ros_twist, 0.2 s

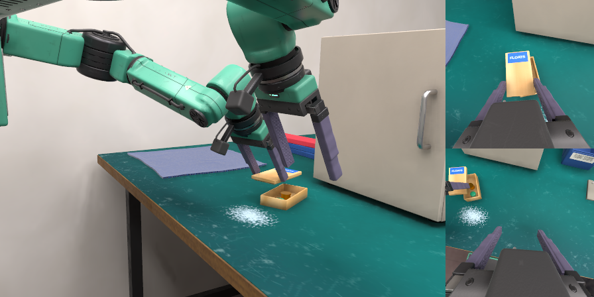R 508 -250 153, 46 7 -88, 14 -99 0, 79. L 618 -1 68, 55 20 -81, 34 -94 0, 61. Camera 108 -698 296, 48 85 -20, 87 -49 1

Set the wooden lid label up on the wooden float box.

right_twist: {linear: {x: 0.000, y: -0.002, z: -0.001}, angular: {x: 0.00, y: 0.00, z: 0.00}}
right_gripper: {position: 0.079}
left_twist: {linear: {x: 0.035, y: -0.089, z: -0.032}, angular: {x: 0.01, y: -0.03, z: 0.47}}
left_gripper: {position: 0.055}
